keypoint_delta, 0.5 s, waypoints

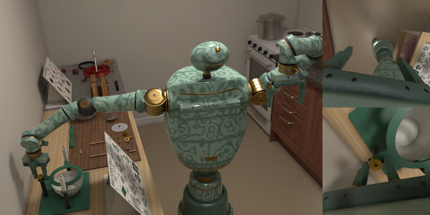R -642 1032 1316, 0 100 0, 100 0 -9, 37. L 425 623 1163, 1 100 -7, -100 0 -10, 110. Base. Camera 1168, -3 47 88, 100 6 0

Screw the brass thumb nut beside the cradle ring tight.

R500500500526499473472499527 L500500500 B500500500
